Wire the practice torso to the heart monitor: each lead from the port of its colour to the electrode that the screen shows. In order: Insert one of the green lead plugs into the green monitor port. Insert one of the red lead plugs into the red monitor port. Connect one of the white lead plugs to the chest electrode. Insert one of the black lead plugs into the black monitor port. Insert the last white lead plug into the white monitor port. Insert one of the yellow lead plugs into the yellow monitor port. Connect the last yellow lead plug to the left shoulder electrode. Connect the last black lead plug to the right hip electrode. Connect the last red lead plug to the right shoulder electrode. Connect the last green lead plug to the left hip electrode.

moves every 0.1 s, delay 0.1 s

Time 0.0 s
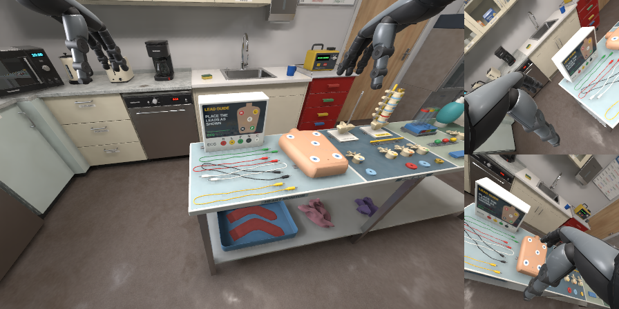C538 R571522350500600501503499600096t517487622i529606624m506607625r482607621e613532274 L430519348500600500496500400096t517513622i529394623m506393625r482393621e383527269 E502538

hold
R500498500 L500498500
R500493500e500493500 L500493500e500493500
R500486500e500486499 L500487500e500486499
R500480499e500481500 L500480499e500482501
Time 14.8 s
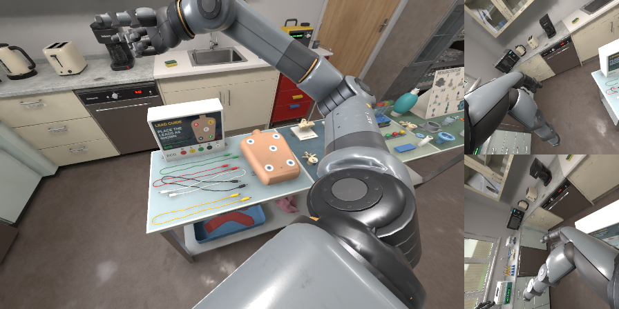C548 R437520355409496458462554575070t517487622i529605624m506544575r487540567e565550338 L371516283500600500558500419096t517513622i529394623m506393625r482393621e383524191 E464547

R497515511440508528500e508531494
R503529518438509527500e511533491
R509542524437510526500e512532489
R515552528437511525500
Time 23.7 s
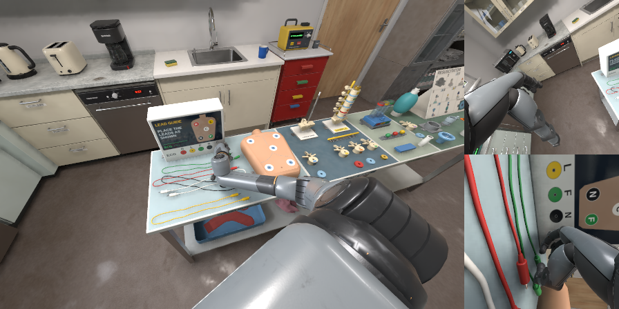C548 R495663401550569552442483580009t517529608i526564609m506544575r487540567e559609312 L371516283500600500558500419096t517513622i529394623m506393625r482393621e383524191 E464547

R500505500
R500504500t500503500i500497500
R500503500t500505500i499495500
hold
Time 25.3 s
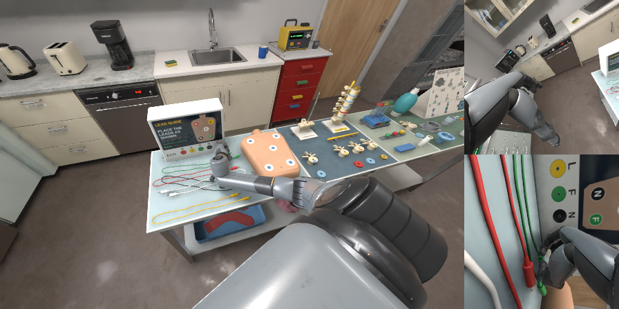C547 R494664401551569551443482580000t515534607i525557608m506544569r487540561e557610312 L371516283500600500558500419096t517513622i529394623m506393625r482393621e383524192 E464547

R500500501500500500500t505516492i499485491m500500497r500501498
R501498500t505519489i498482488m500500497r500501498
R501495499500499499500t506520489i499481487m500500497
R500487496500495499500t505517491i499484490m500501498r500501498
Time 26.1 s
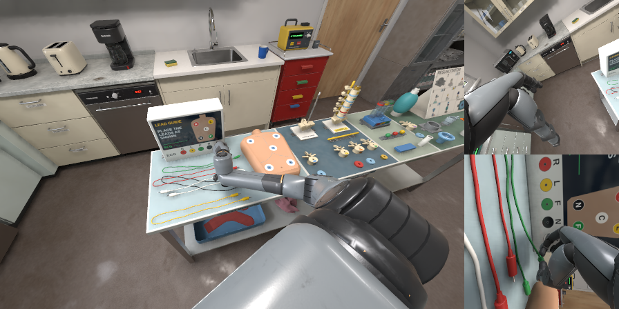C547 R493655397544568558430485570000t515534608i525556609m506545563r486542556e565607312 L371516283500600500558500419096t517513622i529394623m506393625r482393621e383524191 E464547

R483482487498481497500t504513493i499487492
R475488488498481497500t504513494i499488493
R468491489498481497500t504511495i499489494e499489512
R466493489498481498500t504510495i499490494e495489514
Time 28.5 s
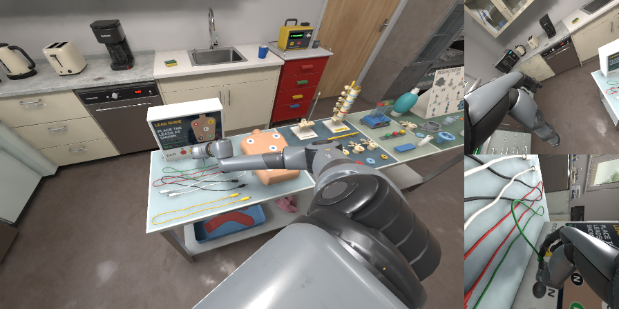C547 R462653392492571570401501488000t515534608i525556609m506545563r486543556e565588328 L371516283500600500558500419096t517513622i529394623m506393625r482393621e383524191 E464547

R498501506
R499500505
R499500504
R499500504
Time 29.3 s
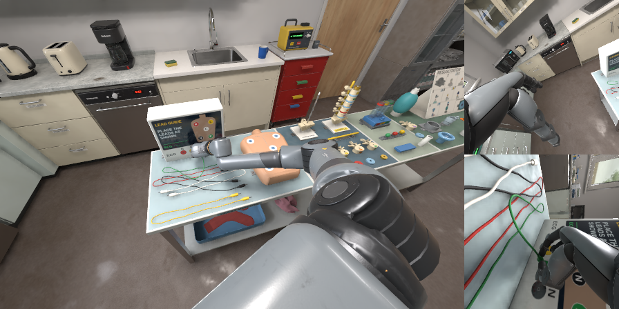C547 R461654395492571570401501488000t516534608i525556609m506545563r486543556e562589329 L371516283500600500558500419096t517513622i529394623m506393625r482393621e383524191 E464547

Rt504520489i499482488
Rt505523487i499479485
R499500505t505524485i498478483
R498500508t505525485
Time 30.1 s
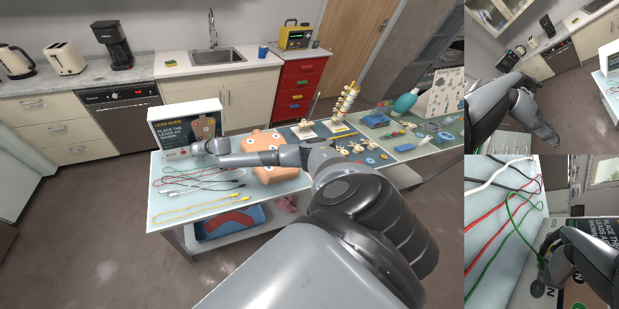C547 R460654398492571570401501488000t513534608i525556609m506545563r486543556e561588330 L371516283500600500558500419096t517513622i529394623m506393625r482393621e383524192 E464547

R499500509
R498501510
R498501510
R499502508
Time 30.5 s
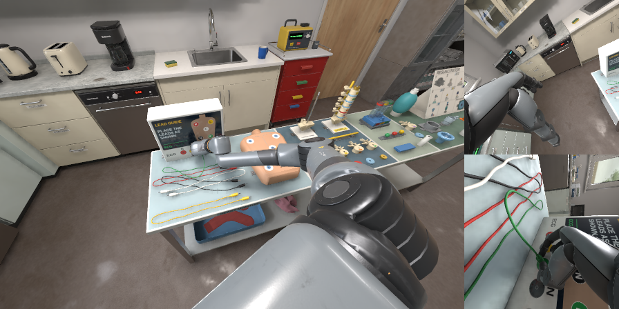C547 R460654399492571570401501488000t513534608i525555609m506545563r486543556e560588330 L371516283499600500558501419096t517513622i529394623m506393625r482393621e383524192 E464547

R500501506
Rt509525484
hold
hold
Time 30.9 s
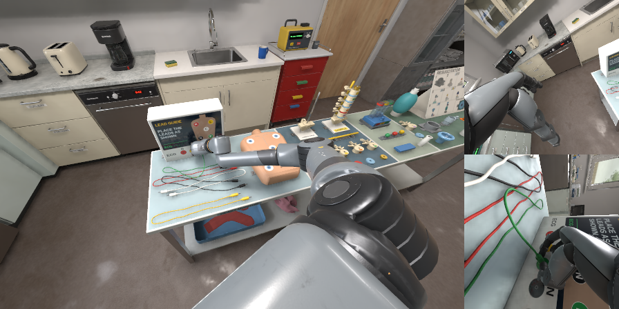C547 R460654399492571570401501488000t513534608i525555609m506545563r486543556e560588330 L371516283500600500558500419096t517513622i529394623m506393625r482393621e383524192 E464547

hold
R500501502t508522486i499482487
R500500502t507518490i499486491m500500499r500500499
Rt506513493i499490494
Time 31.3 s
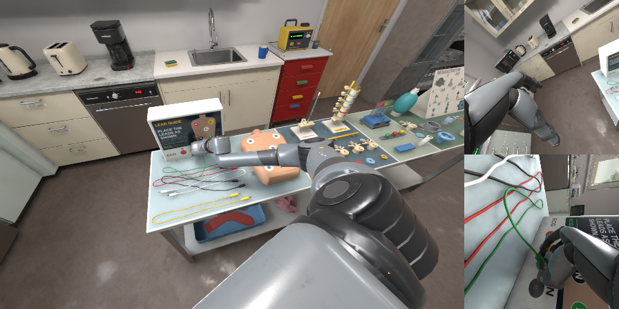C547 R460654399492571570401501488000t513534608i525555609m506545563r486543556e560588330 L371516283500600500558500419096t517513622i529394623m506393625r482393621e383524192 E464547

R500500501t505509495i499493496
R500501500t505507496i500495497
Rt504506497i500496498m500500501r500500501
R499502500t503504498i500498499m500500502r500500502
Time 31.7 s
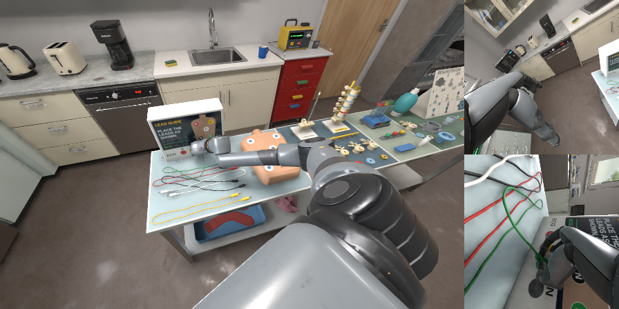C547 R460653399492571570401501488001t515533608i525556609m506545562r486543555e560588330 L371516283500600500558500419096t517513622i529394623m506393625r482393621e383524191 E464547

Rm500499503r500499503
R500502499m500499504r500499504
R500502497i500499499m500499504r500499504
R501502493t502503498m500500503
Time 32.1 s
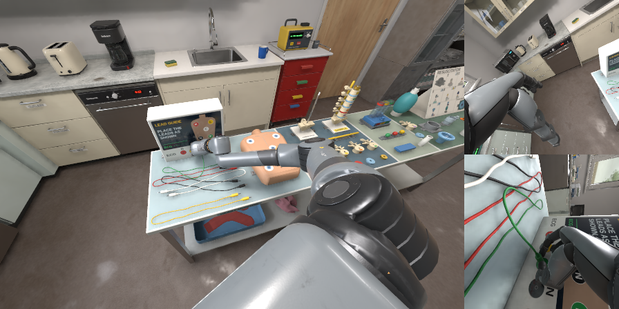C547 R460653398492571570401501488000t516533608i525556609m506544566r487541558e560588330 L371516283500600500558500419096t517513622i529394623m506393625r482393621e383524191 E464547

R502501490m500500502r500500503
R503501488m500500502
R503501488t501503499m500500502
Rr500499501
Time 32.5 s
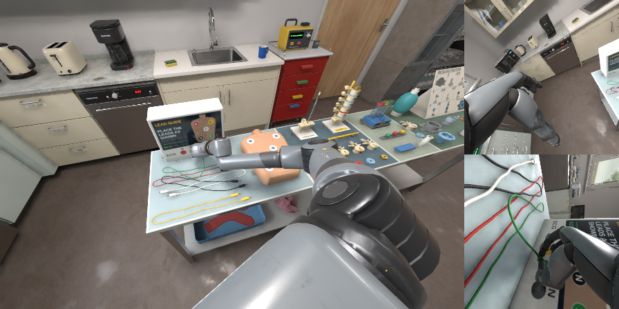C548 R461654395492571570401501488000t516533607i525556609m506544569r487541562e562589328 L371516283500600500558500419096t517513622i529394623m506393625r482393621e383524191 E464547

R500500498t501502500i500498499m500500501r500499501
Rm500500501
Rr500500501
Rm500500501
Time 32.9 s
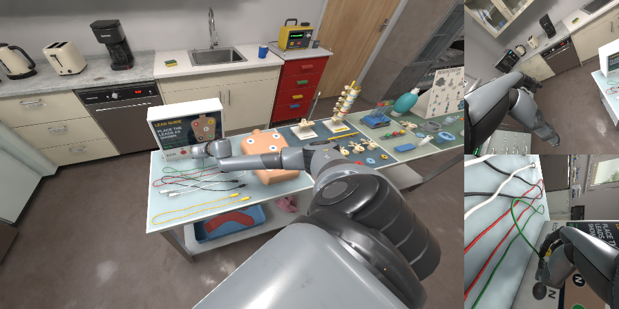C548 R461654394492571570401501488000t517534608i525555608m506544571r487540563e563589328 L371516283500600500558500419096t517513622i529394623m506393625r482393621e383524191 E464547

Rt501502499i500499500
R499500503t501504498i500497499m500500498r500500499
R498500506m500500497r500500497
R499499509t501505498i500496498m500500497
R499499511t501507498i500496498m500500497r500500497
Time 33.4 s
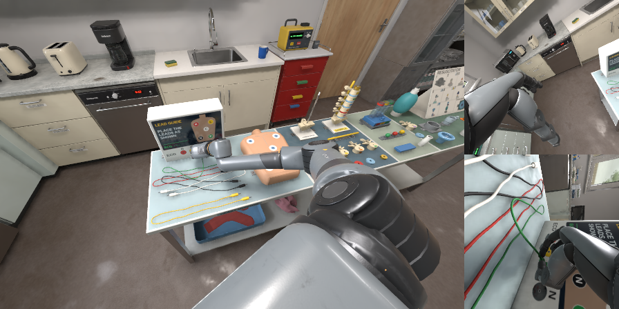C547 R460654394492571569401501488000t517533607i525554608m506544569r487541561e563589329 L371516283500600500558500419096t517513622i529394623m506393625r482393621e383524192 E464547

R499499513t501508497i500495498m500500497r500500497
R499499513t501509497i499494498m500500497
R499499514t501510496m500500497r500501498
R499499515t501511496i499493497m500501498
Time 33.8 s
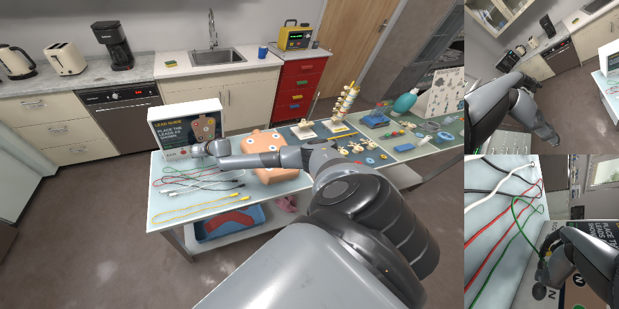C547 R460654396492572569401501488000t517533607i525554607m506544565r487541558e562589330 L371516283499600500558501419096t517513622i529394623m506393625r482393621e383524192 E464547

R499499515r500501499
R499500514r500501499
Rr500501499
hold
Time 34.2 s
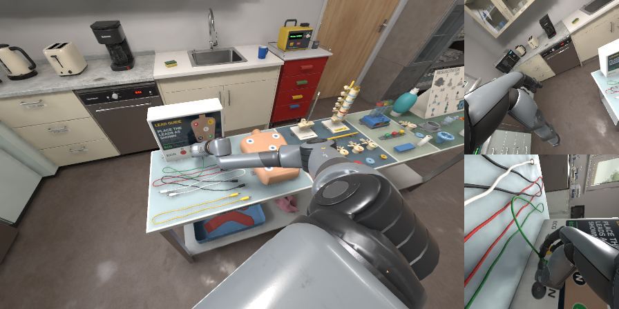C547 R460654397492572569401500488000t517533607i525554607m506545564r487542557e561588330 L371516283499600500558501419096t517513622i529394623m506393625r482393621e383524192 E464547

hold
hold
R499501503
R499500504
R499500501
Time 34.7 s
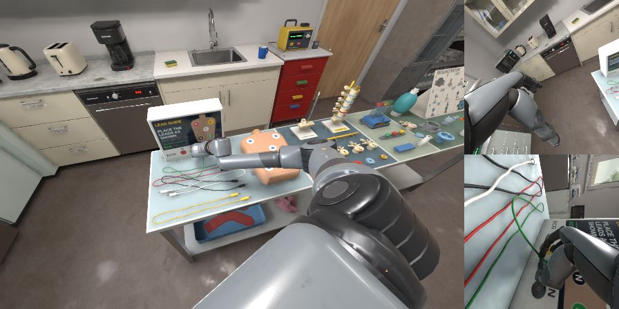C547 R460654396492571570401501488000t517533608i525553607m506545564r486543556e562589329 L371516283499600500558500419096t517513622i529394623m506393625r482393621e383524192 E464547

R500498498t502508497i500495498
R500499497t501503499i500498499
R500499496t500499500i500500499
R500497495t500498500i500501499
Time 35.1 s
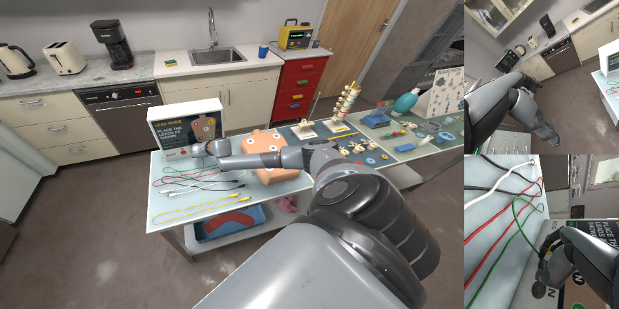C548 R461654395492571570401501488000t516533608i525553608m506545564r486543556e563589328 L371516283500600500558500419096t517513622i529394623m506393625r482393621e383524191 E464547

R501494494500501500500t500497500i500503500
R503493493500503500500t501495500i501507501m500499503r500499502
R506492493500506500500i501509501m500500506r500498506
R510493494501512501500t501498500m500500506r500497507
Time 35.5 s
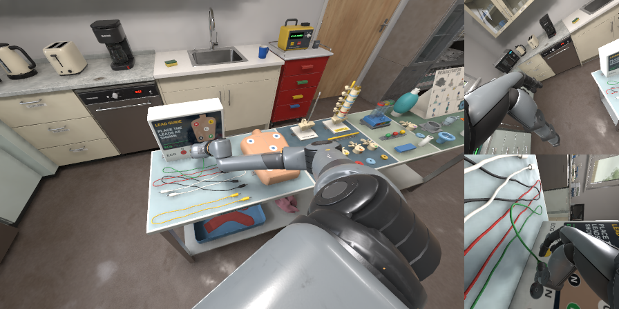C547 R462651392494571570400501491005t517529608i525558608m506544565r487542558e565589328 L371516283500600500558500419096t517513622i529394623m506393625r482393621e383524191 E464547

R515496495502517502500m500500506r500499506
R517498495502519502500i500501501m500499505r500500504
R516497496502519501500r500500503
R515498496502519501500m500500502r500500502
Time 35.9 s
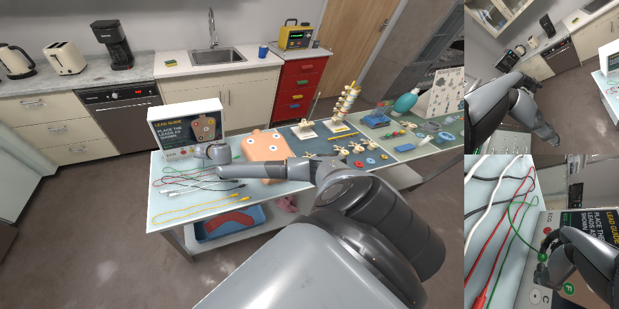C547 R468649390510570571401498515008t517528608i525564609m506544573r487540565e568595322 L371516283500600500558500419096t517513622i529394623m506393625r482393621e383524191 E464547

R515498496502519501500
R516498496502519502500
R516498495502519502500e496511491
R516498495501519501500
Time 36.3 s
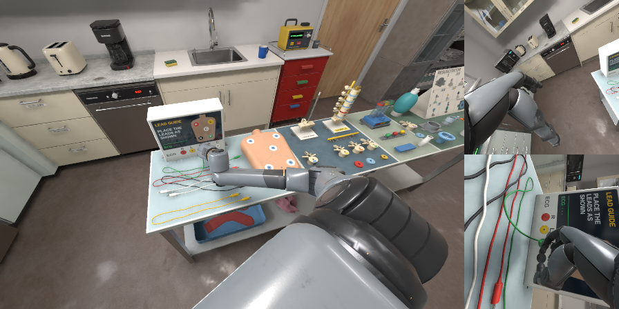C548 R476648388527569567410495542009t517528608i525564609m506544574r487540566e567602316 L371516283500600500558500419096t517513622i529394623m506393625r482393621e383524191 E464547

R515498496501519501500
R515499496502519501500
R515500496502519501500
R512502496502519501500
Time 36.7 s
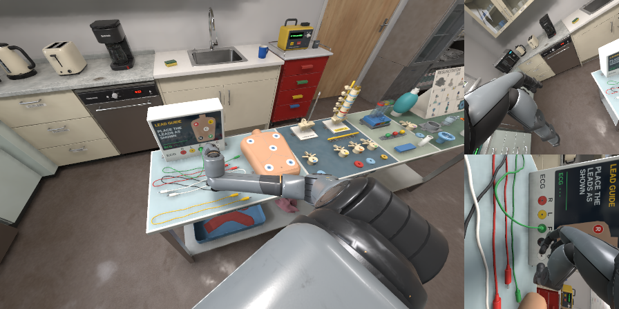C548 R483648386544568558425491566009t517528608i525564609m506544574r487540566e565606312 L371516283500600500558500419096t517513622i529394623m506393625r482393621e383524191 E464547

R509504497502520501500
R506506498502519501500
R505508499501519501500
R505509499501519501500
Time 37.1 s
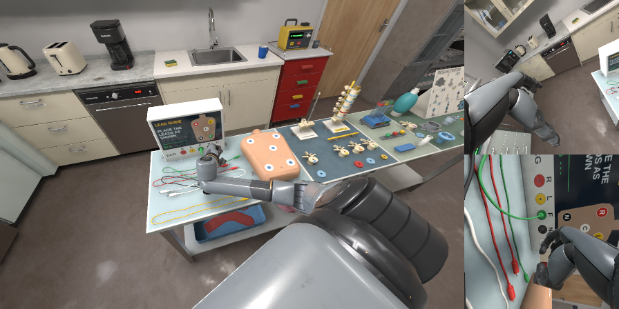C547 R488650384557568546447488584009t517528608i525564609m506544574r487540566e557611309 L371516283500600500558500419096t517513622i529394623m506393625r482393621e383524191 E464547

R505508499502519501500
R505509498502519502500e476503500
R504508499502519502500
R504509499501517501500
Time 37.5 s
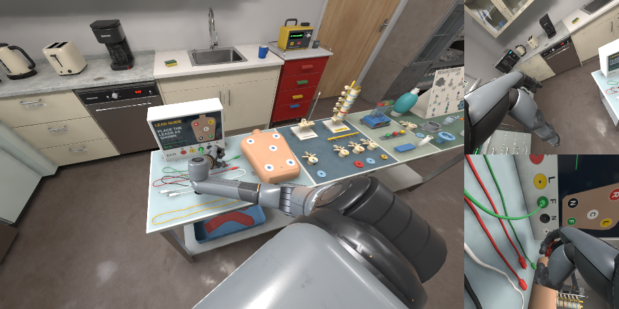C547 R490654383566569529474485595009t517528608i525564609m506544574r487540566e547614308 L371516283500600500558500419096t517513622i529394623m506393625r482393621e383524191 E464547

R503508499501514501500
R502507499501509501500
R501505499500504500500
R501503500
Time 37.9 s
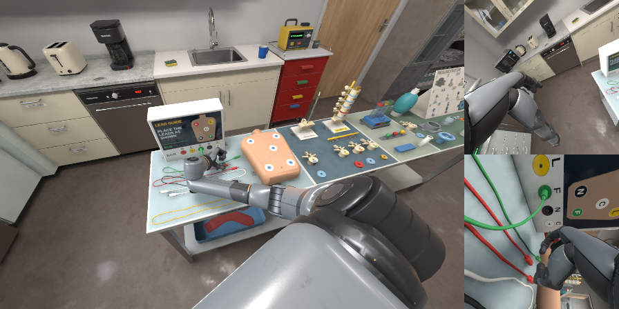C548 R492657382570570518491483598009t517528608i525564609m506544574r487540566e539615307 L371516283500600500558500419096t517513622i529394623m506393625r482393621e383524191 E464547

R501502500
hold
hold
hold
R500502500
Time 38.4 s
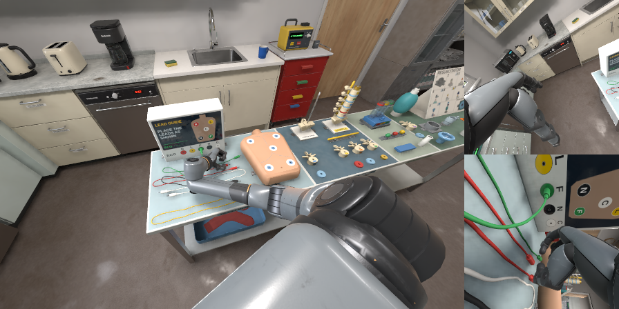C548 R492658382570569518491484598009t517528608i525564609m506544574r487540566e538615307 L371516283500600500558500419096t517513622i529394623m506393625r482393621e383524191 E464547

R500506500501500500500
R500509500
R500511500501499501500
R500510500
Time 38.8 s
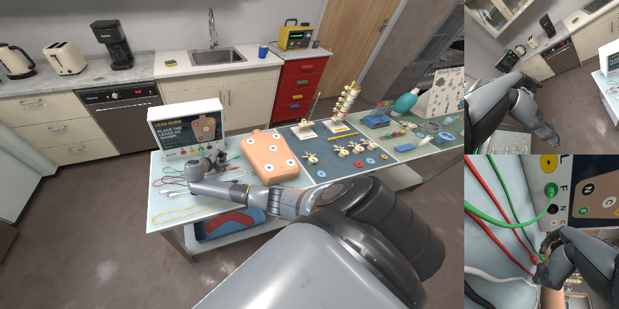C547 R492661382570569518491483598009t517528608i525564609m506544574r487540566e538615307 L371516283500600500558500419096t517513622i529394623m506393625r482393621e383524191 E464547

R500508499
R500506499
R500504500
R500503500t500505500i500495500
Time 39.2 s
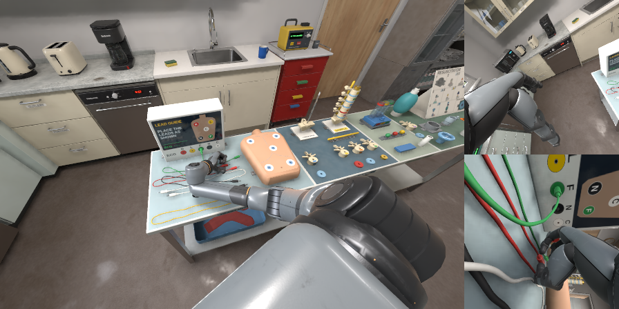C547 R492664382569570519491482598009t517528608i525564609m506544574r487540566e538615306 L371516283500600500558500419096t517513622i529394623m506393625r482393621e383524191 E464547

hold
Ri499495500
Rt500503500i499495500
Ri499495500
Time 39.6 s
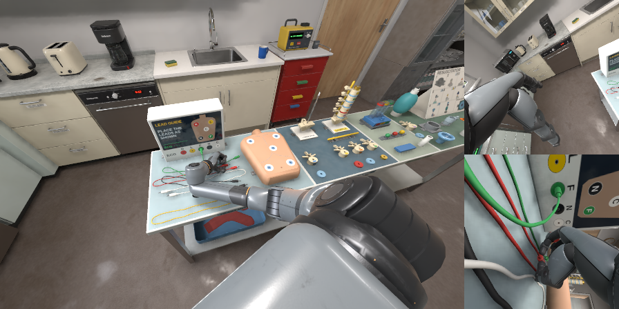C547 R491664382569570519491482598002t517532608i525559609m506544574r487540566e537615306 L371516283500600500558500419096t517513622i529394623m506393625r482393621e383524191 E464547

Rt500498499i500499499
Rt501504497i499494497m500500499r500500499
R501503500t502510495i499489494m500500497r500500497
R501503500t503514493i499486492
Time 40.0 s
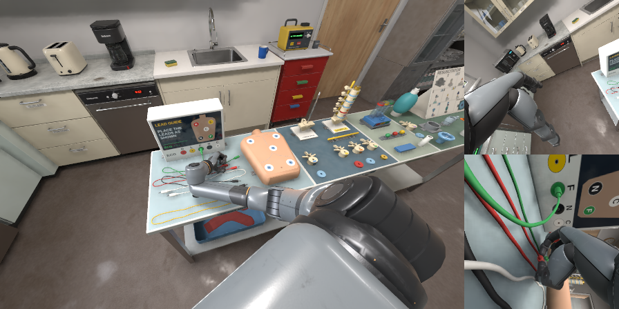C547 R491664382569570519491482598001t517533607i525557609m506544574r487540566e537615306 L371516283500600500558500419096t517513622i529394623m506393625r482393621e383524191 E464547

Rm500500497r500500497
Rt503514494m500500497r500500497
Rm500500497r500500497
Rm500500497r500500497
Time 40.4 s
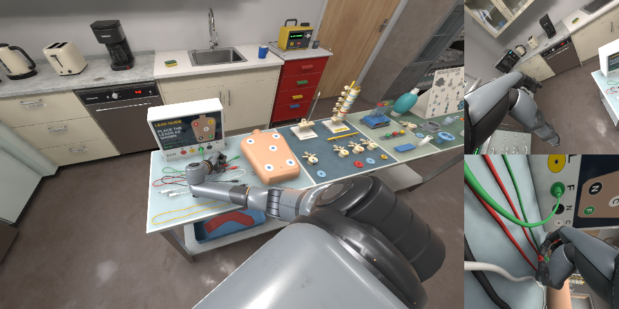C547 R491664383569570520491482598000t516533607i525556609m506544570r487540562e537615307 L371516283500600500558500419096t517513622i529394623m506393625r482393621e383524191 E464547

hold
Rm500500497r500501497
R500499500t504519490i499482488m500500497
R501497500t504520489i498481487m500500497
R500493500500498499500t504519490i499481487m500501498r500501499
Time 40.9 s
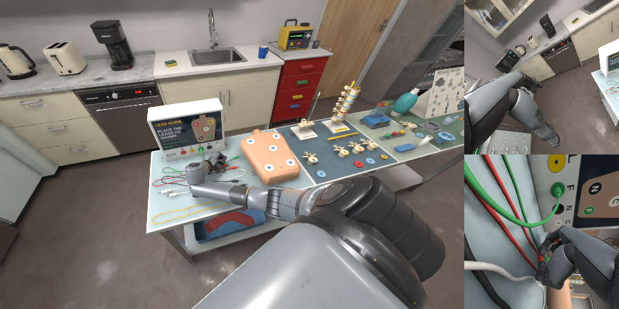C547 R491664382569570519491482598000t516534607i525556609m506544566r487541558e537615306 L371516283500600500558500419096t517513622i529394623m506393625r482393621e383524191 E464547

R498486500500495499500t504515493i499485490m500501498r500501499
R493481500499490499500t504510495i499489493m500501498r500501498
R489479502499485499500t503510496i499489494r500501499
R486479502499482499500t503510496
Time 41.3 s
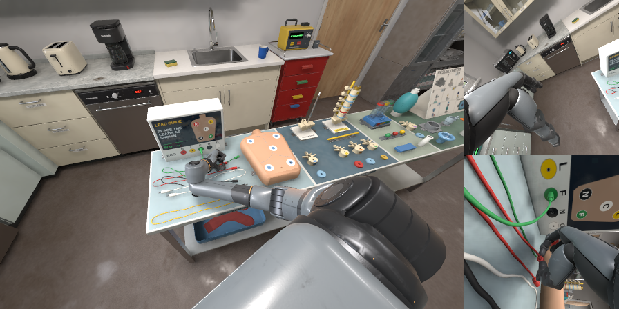C547 R490659382568569524483483597000t515534607i525556610m506545563r487542556e541615307 L371516283500600500558500419096t517513622i529394623m506393625r482393621e383524191 E464547

R486480501499481499500m500500501
R483484500499481499500
R478488499499481499500t503511495i499489493
R474492498498481499500
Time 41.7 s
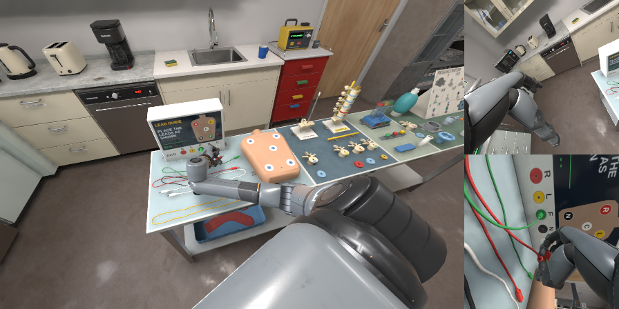C548 R483651384560569541457485589000t515534608i525556610m506545563r486543556e548613309 L371516283500600500558500419096t517513622i529394623m506393625r482393621e383524191 E464547

R472495498498481499500t503510495i499490493
R472497498499482500500t503511495i499489493
R472496498499481500500t503510495i499490493e503493509
R472496497499481499500t504512494i499488492e502492511
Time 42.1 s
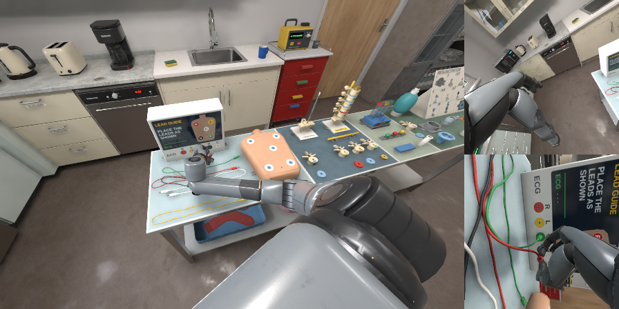C547 R471648383548569555434488574000t515534607i525556610m506545563r486543556e549612311 L371516283500600500558500419096t517513622i529394623m506393625r482393621e383524191 E464547

R472496497499481499500t503511495
R472497497498481499500i499489493
R471496498498481500500t504512494i499488492
R474498498499481500500t504514493i499486490
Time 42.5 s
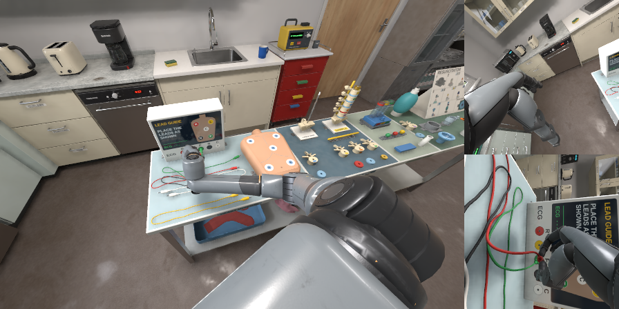C548 R458646383532569565415491552000t515534607i525556610m506545563r486543556e549608316 L371516283500600500558500419096t517513622i529394623m506393625r482393621e383524191 E464547

R477500499499481499500t505516492i499484489
R483503500498481499500t505518490i499482487
R487506502498481500500t505520489i498481485
R491509503498481500500t505521488i498480484
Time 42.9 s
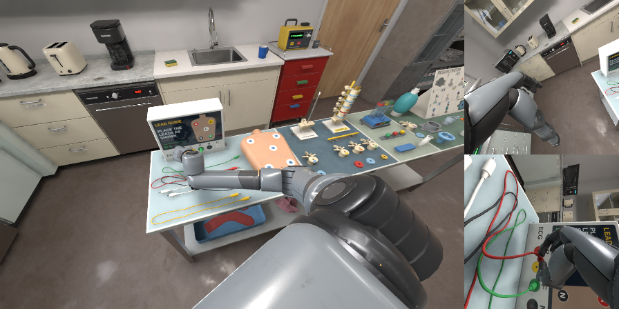C547 R447646382514570570404493527000t515534607i525556610m506545563r486543556e549605319 L371516283500600500558500419096t517513622i529394623m506393625r482393621e383524191 E464547

R492510503499481499500
R492509504499482499500
R492509504498484500500
R494507505499488500500
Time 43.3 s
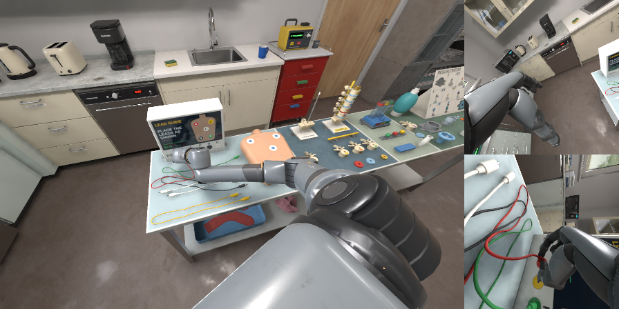C548 R443650384496571570400495500000t513536606i525555610m506545563r486543556e551600324 L371516283500600500558500419096t517513622i529394623m506393625r482393621e383524191 E464547

R497504504499493500500t509516492i499483487
R499502503t509514494i499485489
R499500502t509510496i499488492m500500499
Rt508507498i499491494
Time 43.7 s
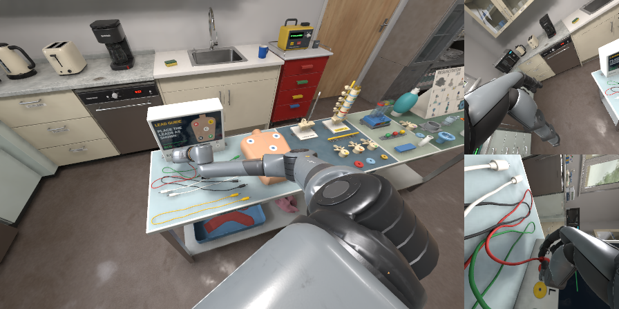C548 R441653385488572568401495488000t511536606i525554609m506545563r486543556e551596327 L371516283500600500558500419096t517513622i529394623m506393625r482393621e383524191 E464547

hold
hold
hold
hold
